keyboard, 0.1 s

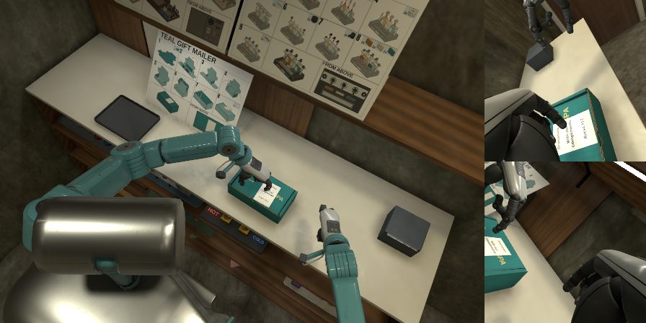R 280 993 412, 4 94 34, 12 -35 93, 40, tips 16 9 124, 16 84 125, 6 44 74. L 86 1030 554, -7 100 2, -98 -7 19, 41, tips 15 -10 124, 15 -88 125, 6 -44 74. Base. Camera 1945, 4 85 53, 100 -5 0

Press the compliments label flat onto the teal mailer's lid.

L> a19 r5 w13 q1 x1
